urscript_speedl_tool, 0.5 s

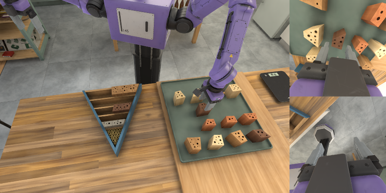R -521 435 674, 0 100 0, -96 0 30, 94. L 286 657 408, 0 100 0, 21 0 -98, 52. Base. Camera 787, 0 83 56, 100 0 0

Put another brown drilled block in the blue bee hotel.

speedl(in_tool([0.000, 0.000, 0.000, 0.00, 0.00, 0.00]), a=5) # right
rq_move(0) # right
speedl(in_tool([0.001, 0.000, 0.000, 0.00, -0.01, -0.01]), a=5) # left
rq_move(114) # left
set_base([0.000, 0.000, 0.000])
